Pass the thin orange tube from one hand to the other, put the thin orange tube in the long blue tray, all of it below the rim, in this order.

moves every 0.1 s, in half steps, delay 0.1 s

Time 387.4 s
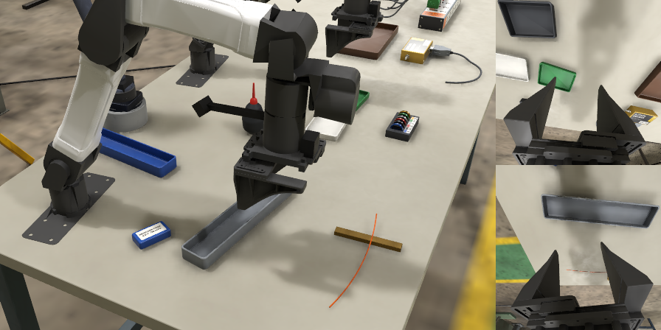C534 R500635432497600501533500594075 L548636572497600501533500595075

hold
R503500500501496499500
R510502498500488497500
R518504498501478496500
R530506498504470493460
R537508499504462490460
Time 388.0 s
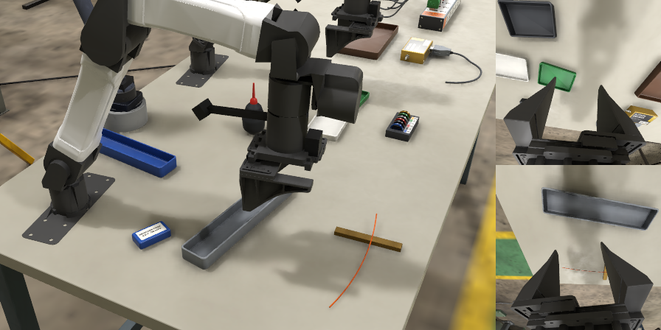C534 R503635431499600502523498597074 L548636572497600501533500594075

R541508501503458489468
R541508501501458490500
R542508499501458490500
R541510501501458490500
R542510502501460490500
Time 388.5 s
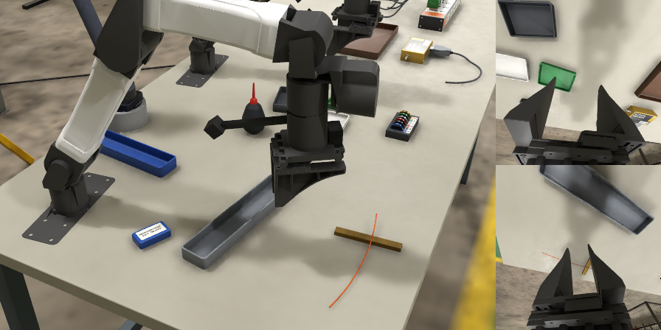C534 R513637431507600505484496599032 L548636572497600501533500594075

R544508504501460490500
R544508504503458489500
R544508504501458487500
R545508505500460489500
R547508506498458487500
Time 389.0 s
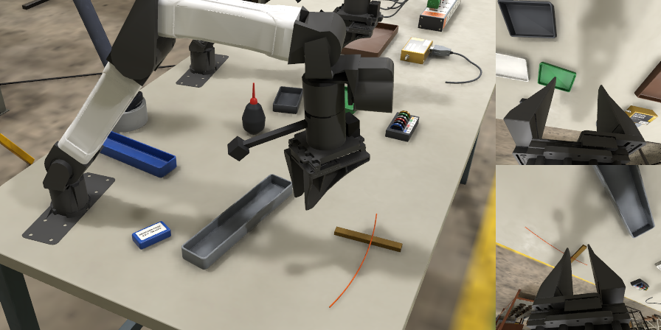C534 R522638432514599509454498589032 L548636572497600501533500595075

R548510508498458487500
R547510512498458487500
R548508513498460487500
R550508515498460487500
R550510515497460486500
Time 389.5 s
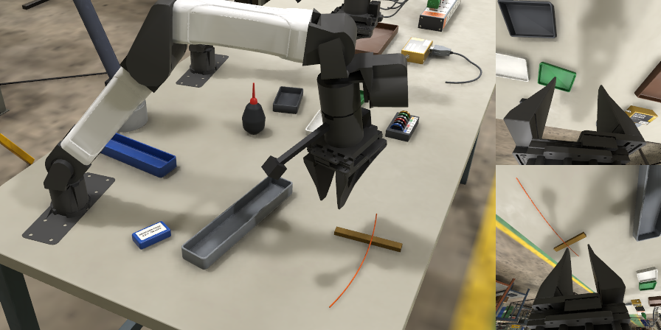C534 R534640434520597514426506567032 L548636572497600501533500594075

R550512515496460487500
R550514518496460487500
R550524520497462489500
R546536522497468489500
R537540519497476492500
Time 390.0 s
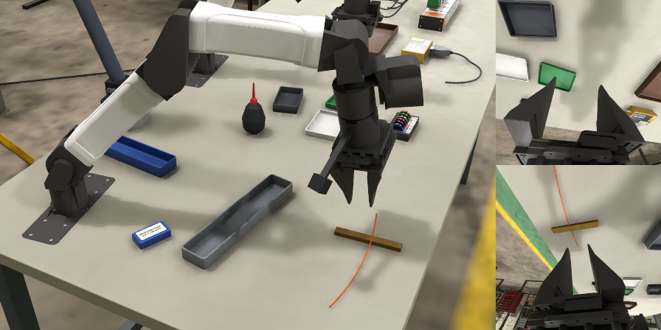C534 R546644438525595518409517539032 L548636572497600501533500594075

R523540514
R511530508
R503520506
hold
hold
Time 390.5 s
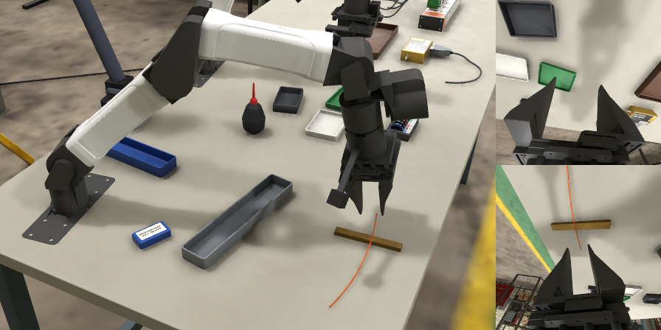C534 R550650440527594519407521532032 L548636572497600501533500595075

R500508503
R503514506501498501500
R506522511
R510534510500496500500
R512542511500494500486
R512546511
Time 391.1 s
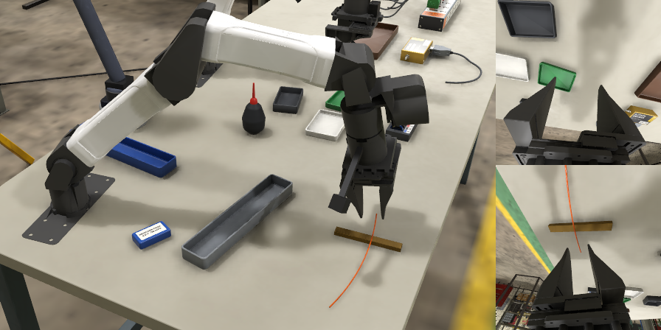C534 R551653441527594519407520531032 L548636572497600501533500594075

R510542510499498501500
R506532508
R503524506
R501518504
R501518504501498501482
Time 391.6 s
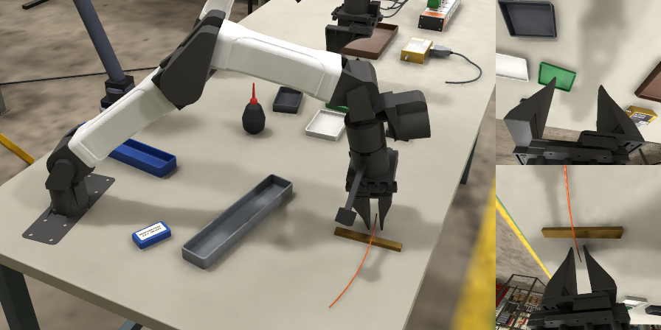C534 R553660442527595519406521529018 L548636572497600501533500594075

hold
R501516504
hold
hold
hold
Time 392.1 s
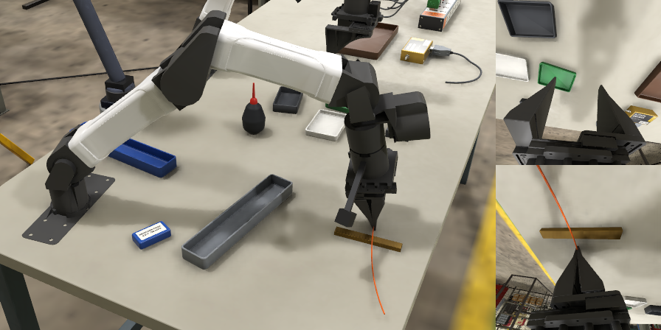C534 R553660442526595519406520528000 L548636572497600501533500594075

hold
hold
R504492507497500500500
R504468510496500501500
R499434516494502503500
R491412524494506506500 L500500497
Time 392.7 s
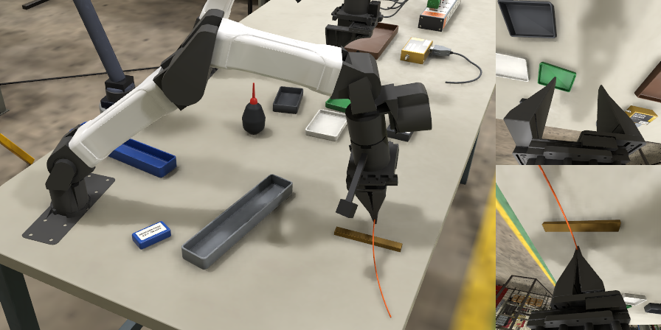C534 R553656444525595517406520528000 L548636572497600501533500594075

R478426546503514508500 L494498483501498496500
R467460566514524511500 L484494465501494490500
R459486577521530515500 L471486438500492483500
R463490578523530514500 L462478419498488479500
R463484578523530511500 L453476410495486476500
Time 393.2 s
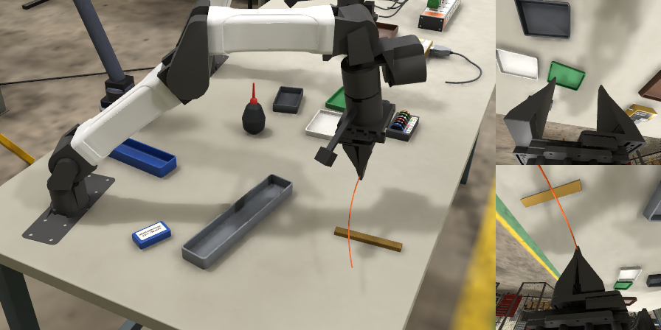C534 R547643457520595522411509545000 L545635563505600501529498596075

R460476581523530511500 L446476412491484475460
R459474583523530514500 L438478418488484475460
R460478581523530517500 L434480422485484478463
R457482579523528519500 L428482425481484479500
R455482573520528519500 L427482429480486481500
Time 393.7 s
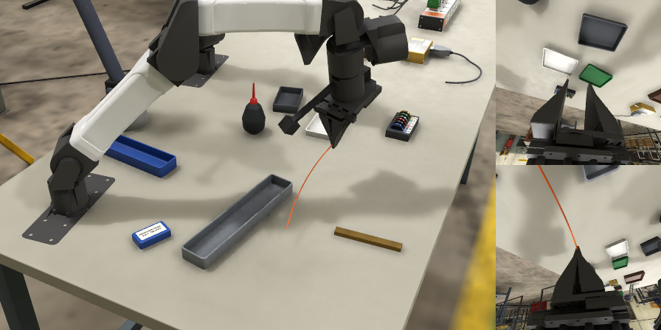C534 R537639477516592536426487566000 L530630541525596493516503599034

R453480572519528521500 L423482436476486482500
R452478573519528524500 L418480441471486486500
R452476573519526524500 L419476449470486491500
R449476570517526525500 L421472452469486492500
R447474569516526527500 L421474457469486495500
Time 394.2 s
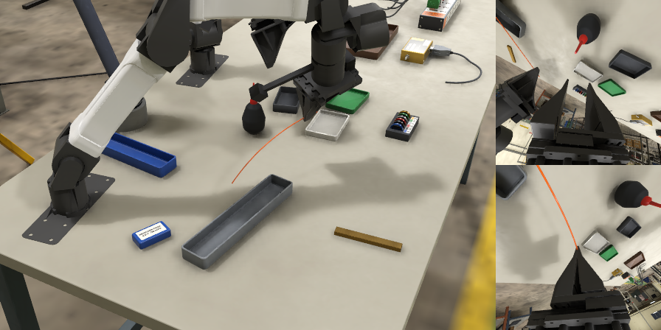C534 R526635495507588547449463577000 L510625526538589474506526596034

R447472566516526527500 L417478462466488498500
R453474557513522524500 L419480469465490502500
R456476549512520522500 L420482473465490505500
R467482537509516517500 L432486473466490506500
R476486524506510511500 L447496471472492506500
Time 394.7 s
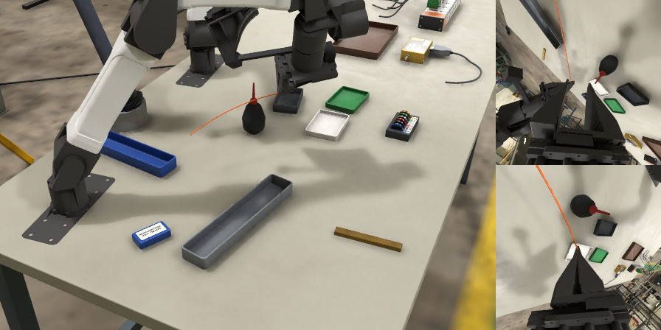C534 R514630509499583556475445580000 L490619517541578453497553585034

R489490514503504506500 L471508475482496505500
L493518482
L501514490497498500500
hold
hold
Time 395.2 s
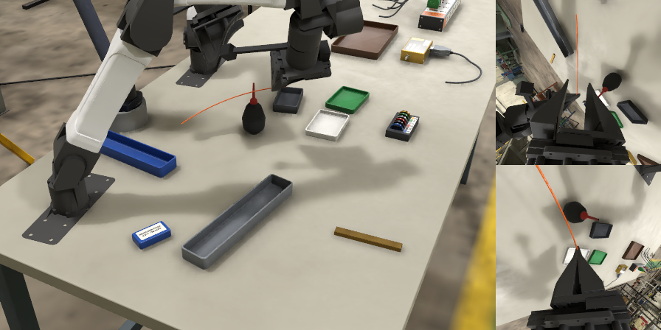C534 R512629511498582557479443580000 L485621512540573445493562578034

hold
L508512491499496501500
L515524481497490506500
L525538474496484510500
L533544468493480513490
L533546468493482510500
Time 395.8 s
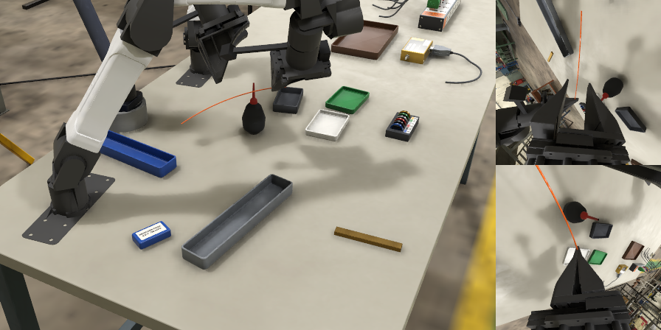C534 R512629511498582557479443580000 L490627507541574447482564575024

L528544471494486506500
L519536477499492504500
L514526483
L508516491
hold
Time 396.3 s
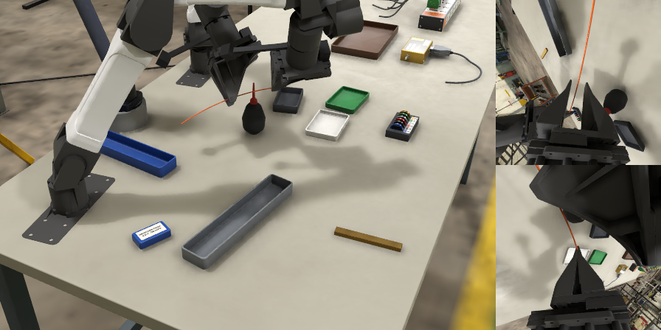C534 R512629511498582557479443580000 L494634502542574448475564572024

hold
L499502499500500500476
hold
L503502500
hold
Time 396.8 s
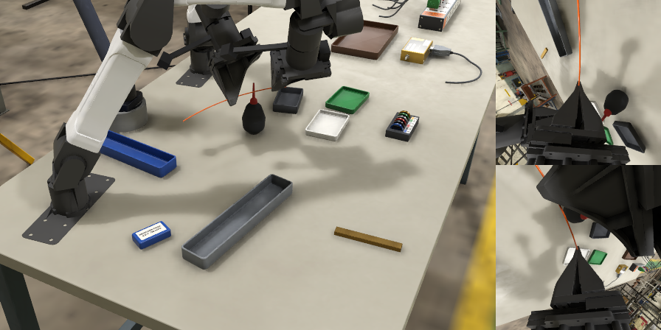C534 R512629511498582557479443580000 L495634502542574448475565572000

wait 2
R499496504500500500520
hold
R499496501
hold
R504490501501500499500
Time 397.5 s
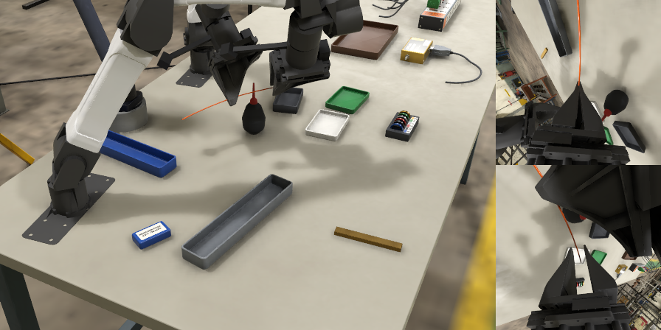C534 R512629511498582557479443580020 L495634502542574448475565572000

R515478495
R529464481503502497500 L494504494501504501500
R545460457501508496500 L484506490506508500500
R548466433500516497500 L469506484513516501500
R542480419501522499500 L449504478517524503500
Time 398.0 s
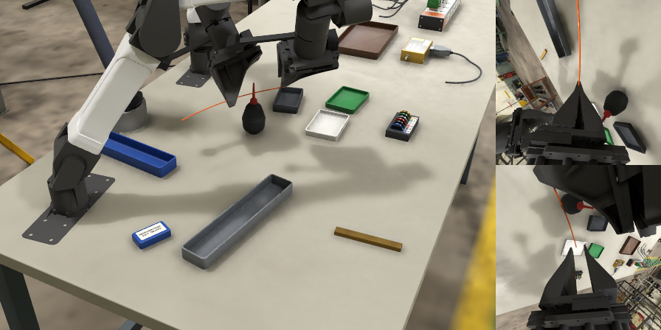C534 R518622507501581558480443580020 L493635501541575448476563574000

R533490415500524500500 L436502474521530504500
R527494418500522500500 L427504477524532504500
R519494432501518499500 L426506481524534504500
R513496452501514499500 L426510487524534504500
R508498469 L423510490524534504500
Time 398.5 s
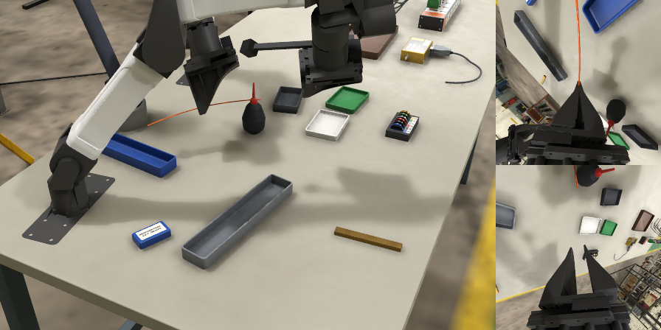C534 R526619487514581557495443582020 L476636496525586455498547588000

R503496486 L422508494524534504500
L424506498525534502500
L425506500524534501500
R500498500 L427508504523532502500
L425510511524534504500
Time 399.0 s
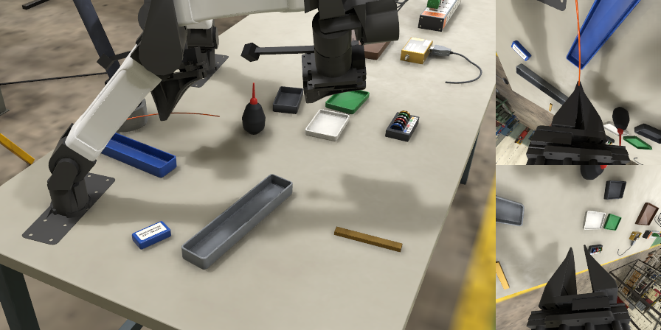C534 R527619484515581557497443582020 L460638495514593467521530593000

R499498501500500500500 L428510517524534504500
L430510521523534502500
L433512524523532502500
L437516522523530502500
R500498500 L451524519518522501500
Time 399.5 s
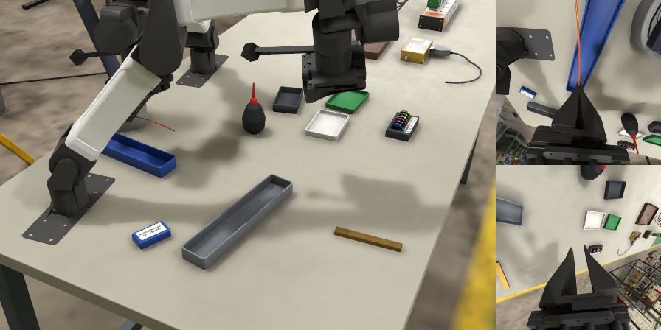C534 R527619484515581557497443582020 L441640500504599485549511587000

L469530512510514501500
L486526506504506501500
hold
hold
hold
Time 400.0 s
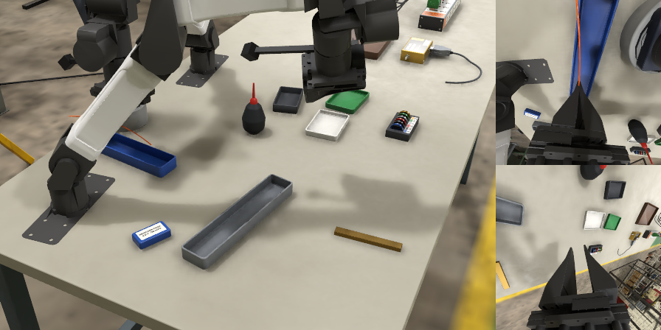C534 R527619484515581557497443582020 L435645502503600491555506583000

L500512503503502500500
L504520504504502499500
L506530508507502498500
L507538507507502498500
L509542506
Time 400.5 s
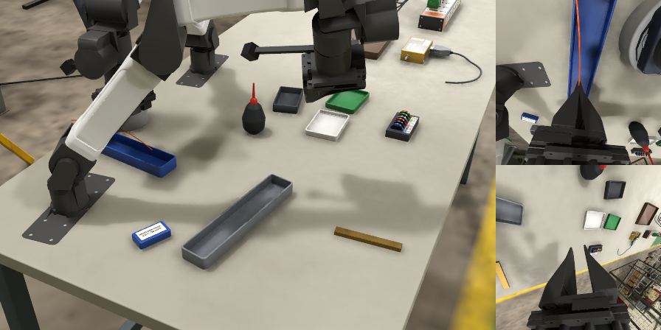C534 R527619484515581557497443582020 L436649503503600494556503583000

L507544504503500500500
L504540504
L504536501
L504528501
L504520501
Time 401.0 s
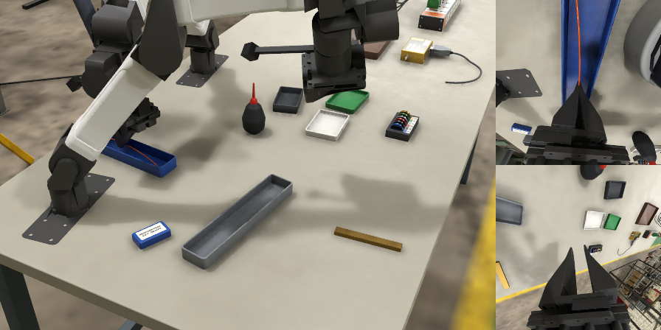C534 R527619484515581557497443582020 L437657503504600495556502583000

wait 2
L500506503
hold
L501506501503500500510
L501506501503502500507
L503506503
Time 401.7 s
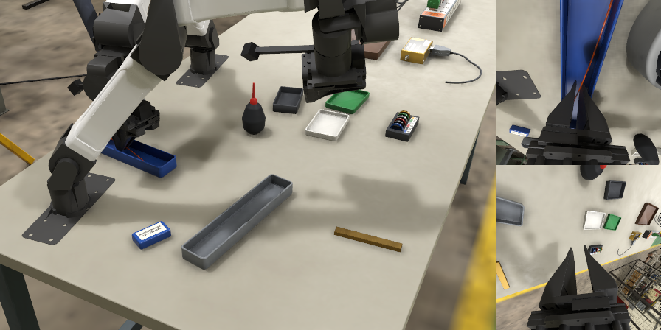C534 R527619484515581557497443582020 L437659503503600495556502583010

hold
L501504501
L501492501
L500476503503500500507
L500454500
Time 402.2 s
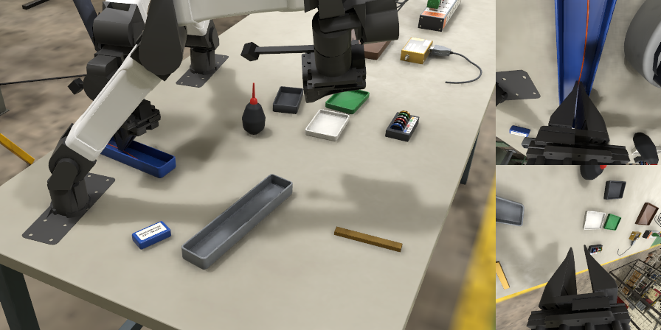C534 R527619484515581557497443582020 L437657503504600496557501582006

L503436497
L499424496497500500500
L496422496
L499426499
L499432501499500501529
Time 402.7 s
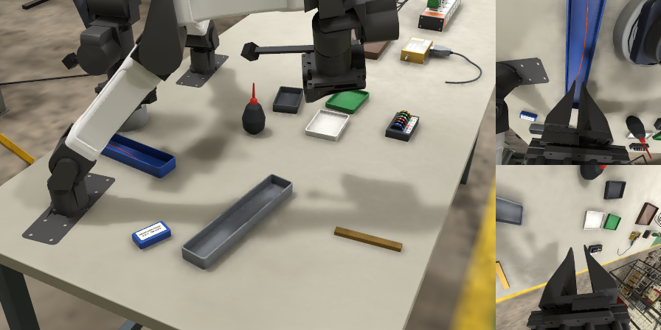C534 R527619484515581557497443582020 L437641503504600496557501582011

L499448504
L499466504
L500482503
hold
hold
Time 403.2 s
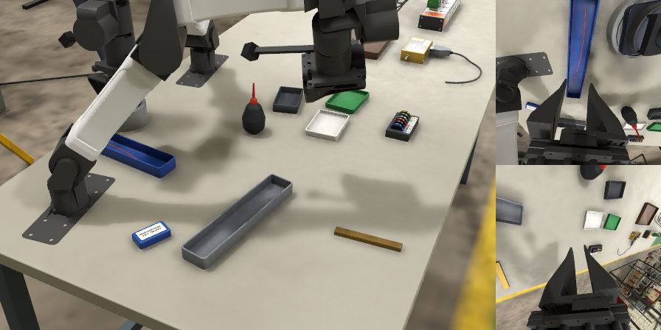C534 R527619484515581557497443582020 L438634504504600496557501582040

hold
hold
hold
hold
hold
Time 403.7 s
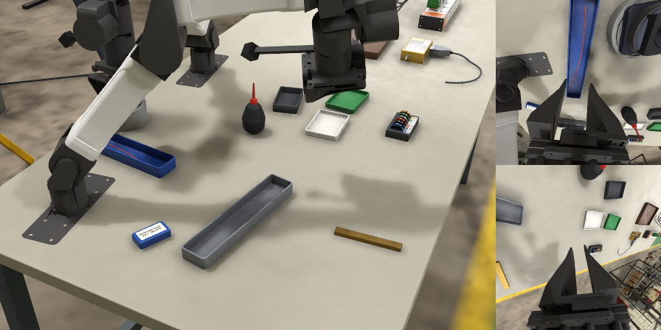C534 R527619484515581557497443582020 L438634504504600496557501582040

hold
hold
hold
hold
hold
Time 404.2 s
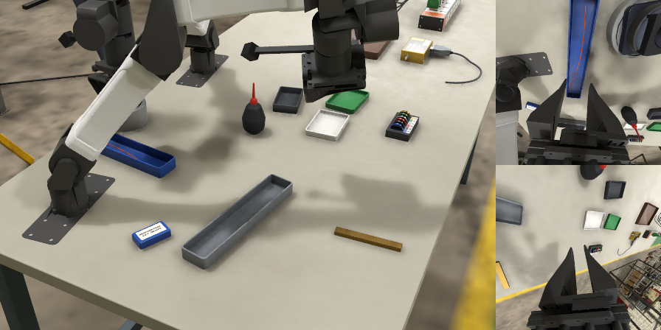C534 R527619484515581557497443582020 L438634504504600496557501582040

done
